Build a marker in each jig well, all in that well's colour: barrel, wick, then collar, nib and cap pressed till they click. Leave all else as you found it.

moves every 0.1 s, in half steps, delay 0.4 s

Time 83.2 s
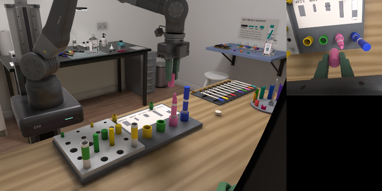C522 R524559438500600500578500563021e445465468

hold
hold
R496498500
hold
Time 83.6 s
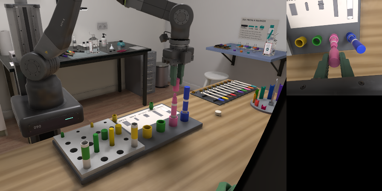C522 R529565441500600500578500563021e449467468

R496498500
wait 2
R498512500
R496526500
R496530500
R498526500
R498522500
R496518500
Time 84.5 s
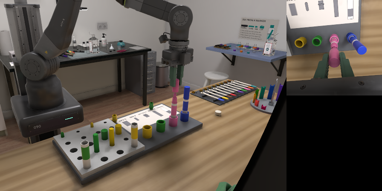C522 R528567441500600500578500563021e449467468

R496518500
R498522500
R498524500
R498524500
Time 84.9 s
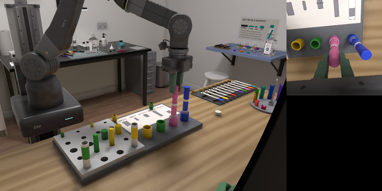C522 R528572441500600500578500563021e451469468

R496528502
R496536502
R496536500500500502500
hold
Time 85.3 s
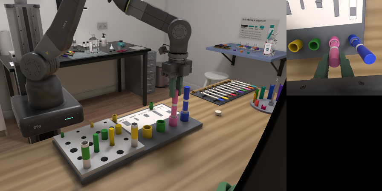C522 R528576441500600500578500563021e453470468

hold
R496516500
R496502500500500502533
R498498500500500502500
hold
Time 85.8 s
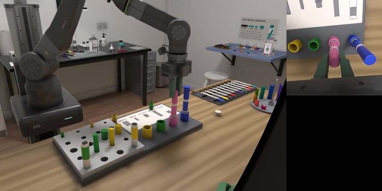C522 R528576441501600500578499563021e454470468

hold
R496496500
hold
hold
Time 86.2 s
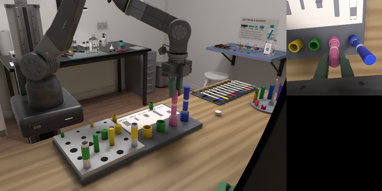C522 R528576441500600500578500563026e453470468

hold
R498474500
R496448498500500500479
R489430493
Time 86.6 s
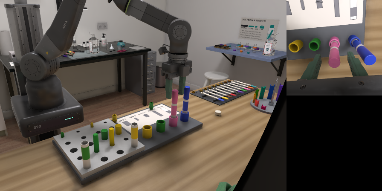C522 R528576441500600500578500563054e453470468

R481428483
R465436469
R452450454
R437468441
R426484429
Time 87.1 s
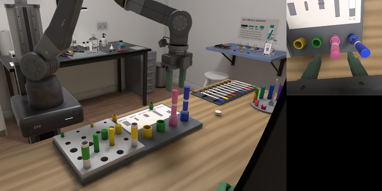C522 R528569441500600500578500563054e449467468

R420496424
R420502422
R420508422
R418510420
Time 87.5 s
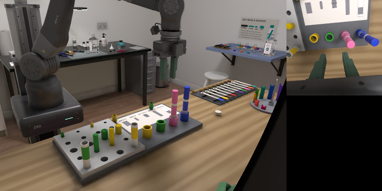C522 R518557431500600500578500563033e440462465

R418510420
R418508422
R420508422
R420512422
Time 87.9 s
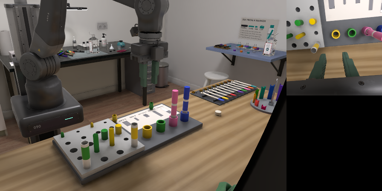C522 R501557414500600500578500563033e431459460

R420516424
R422524426
R431534433
R439544443
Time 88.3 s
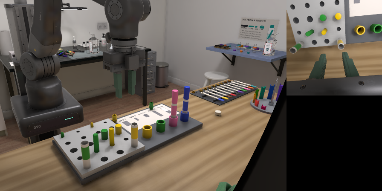C522 R484559397500600500578500563033e425458454

R455556457
R468568470
R483576485
R492576495
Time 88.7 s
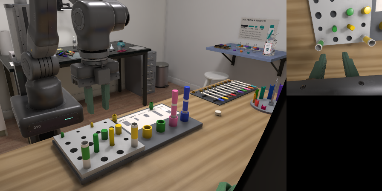C522 R468565381500600500578500563033e422459446

R496560500
R498540502
R500520502
R500506502
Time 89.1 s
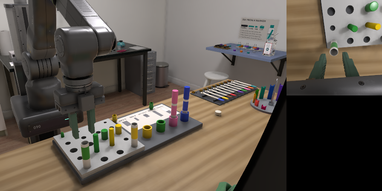C522 R460579374500600500578500563033e425463437

hold
hold
hold
hold
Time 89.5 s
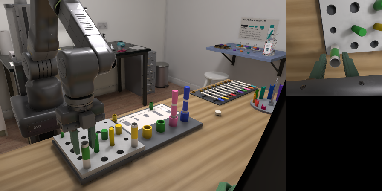C522 R460589374500600500578500563033e429466433

hold
hold
hold
R500498502500500500485
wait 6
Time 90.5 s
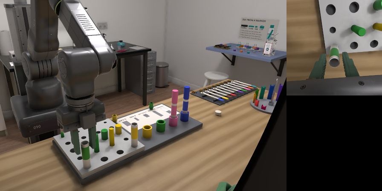C522 R460589374500600500578500563033e429466433

R498500502500500500497
hold
R498500502500500500497
hold
R498486502
R498464502
R500440502
R502422504
R509418511500506500500
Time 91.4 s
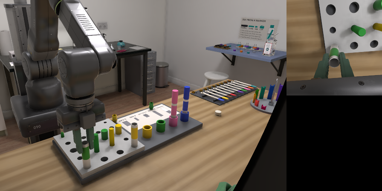C522 R460589374500600500578500563021e429466433

R520426523500514500500
R535438535500520500500
R548452550500522500500
R559466566500524500500
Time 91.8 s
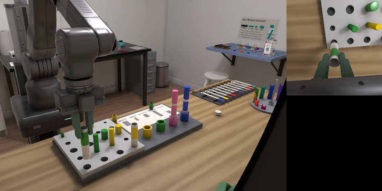C522 R461575374500600500578500562021e425462438

R568478575500524498500
R574488578500524498500
R576498580502522500500
R576502580502522500500
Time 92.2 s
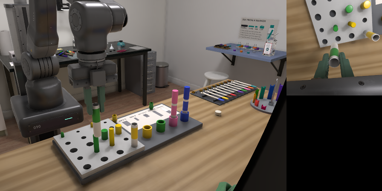C522 R469563383499600500587501550021e422459447

R574502580500524500500
R574502580500524498500
R574502580502522498500
R572508577502522498500
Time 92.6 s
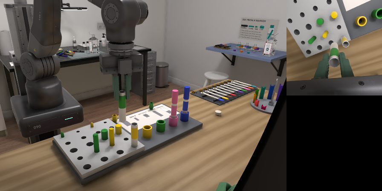C522 R484561398500600500593501536020e425458454

R568520571500524500500
R557534562500524500500
R544548549500522498500
R529554532500518498500
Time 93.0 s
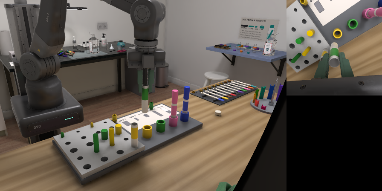C522 R502562417500600500598500517020e432459460

R513552517
R505538508
R498518502
hold
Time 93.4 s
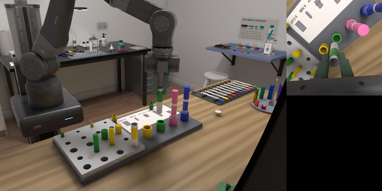C522 R514571429500600499600500500020e442463464

hold
R498496500
R498500500
R498508500
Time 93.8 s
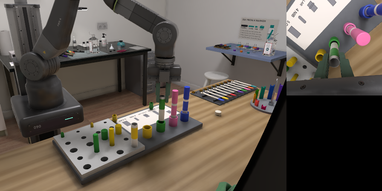C522 R516578430500600500600500498020e447466464

R496514500
R496518500
R498526500
R498538500
R498538500
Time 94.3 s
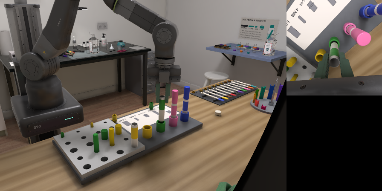C522 R516578430500600500600500498020e447467463

R496526500
R496514500500500500533
hold
hold
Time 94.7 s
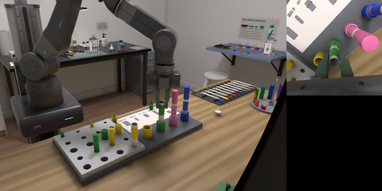C522 R516583430500600500600500498020e450469463

hold
hold
hold
hold
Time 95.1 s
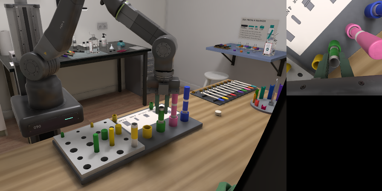C522 R516589430499600500600501498020e452470462

hold
hold
hold
hold
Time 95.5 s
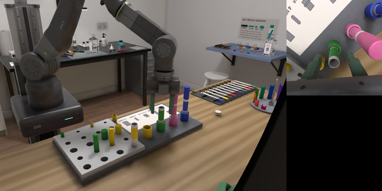C522 R516589430499600500600501498053e452470462

R496498500
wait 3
R498474500
R496448498500498498474
R483430489500490498500
R468430478500480500500
R449442464500474500500
R432460451500472500500
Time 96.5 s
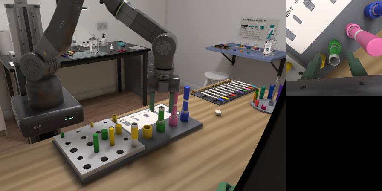C522 R516585430500600500600500498053e451470462

R417478440500474500500
R409492435500474502500
R406502431500474502500
R406506431500474500500
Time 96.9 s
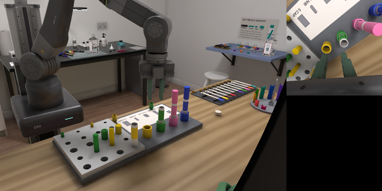C522 R507572425500600500599500514027e441463462

R407510433500474500500
R409514435500474500500
R417528440498474502500
R428542447498472502500
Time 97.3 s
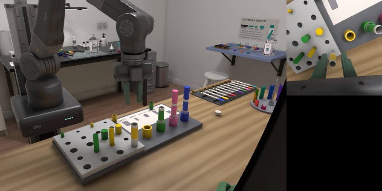C522 R491571412500600500595500531027e430459458

R447556460498472500500
R464562473500476500500
R481554487500486500500
R494540496
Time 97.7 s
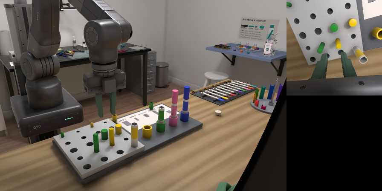C522 R470576397500600500586500551027e424458452

R496520500
hold
R498498502
hold
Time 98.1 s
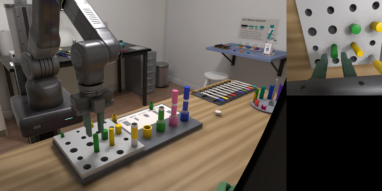C522 R463588392500600501578499563027e427461444

hold
hold
hold
R500500502
hold
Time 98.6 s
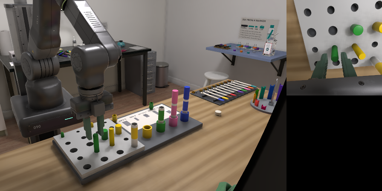C522 R463590392500600500578500563027e428462443

hold
hold
R498498500500498500485
hold
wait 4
